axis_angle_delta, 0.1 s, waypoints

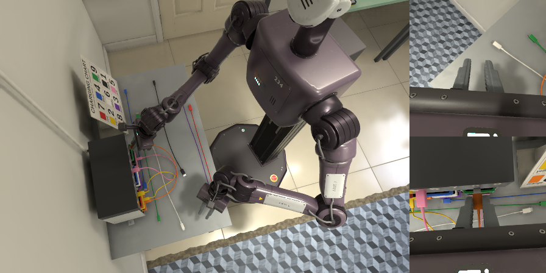R 588 -127 204, 46 -11 -88, -22 -97 1, 14. L 468 219 119, 51 28 -81, 48 -88 0, 21. Base. Camera 566 312 1255, -21 -30 -93, -88 48 4

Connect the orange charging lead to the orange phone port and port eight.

right position: 1.3 -0.3 0.1; rotation: -0.02 -0.27 -0.96 0.5; gripper: 0.0
left position: 0.0 0.0 0.0
base: 0.0 0.0 0.0
